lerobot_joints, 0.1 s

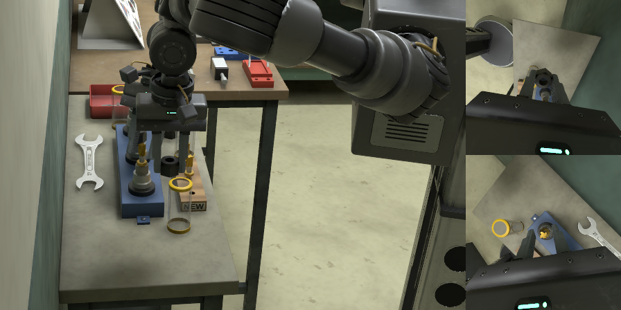R joints 102 -9 -104 81 -52 7 111, 512 173 124, 11 41 -91, 97 -26 0, 34. L joints 127 44 -121 126 -71 19 94, 432 303 177, 0 0 -100, 96 27 0, 29. Torso joints 730. Base. Camera 211 1352 786, 10 -87 -48, -99 -15 7
{"right_j1.pos": 102.5, "right_j2.pos": -9.2, "right_j3.pos": -103.9, "right_j4.pos": 81.5, "right_j5.pos": -51.9, "right_j6.pos": 6.6, "right_j7.pos": 110.5, "right_grip.pos": 31, "left_j1.pos": 127.4, "left_j2.pos": 43.7, "left_j3.pos": -121.3, "left_j4.pos": 126.3, "left_j5.pos": -71.2, "left_j6.pos": 18.9, "left_j7.pos": 93.8, "left_grip.pos": 27, "t1.pos": 729.9, "forward.pos": 0.0, "left.pos": 0.0, "turn_left.pos": 0.0}

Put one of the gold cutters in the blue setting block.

{"right_j1.pos": 103.0, "right_j2.pos": -9.0, "right_j3.pos": -103.5, "right_j4.pos": 81.7, "right_j5.pos": -52.3, "right_j6.pos": 6.9, "right_j7.pos": 110.8, "right_grip.pos": 31, "left_j1.pos": 127.4, "left_j2.pos": 43.7, "left_j3.pos": -121.3, "left_j4.pos": 126.4, "left_j5.pos": -71.3, "left_j6.pos": 18.9, "left_j7.pos": 93.8, "left_grip.pos": 0, "t1.pos": 730.0, "forward.pos": 0.1, "left.pos": 0.0, "turn_left.pos": 0.0}
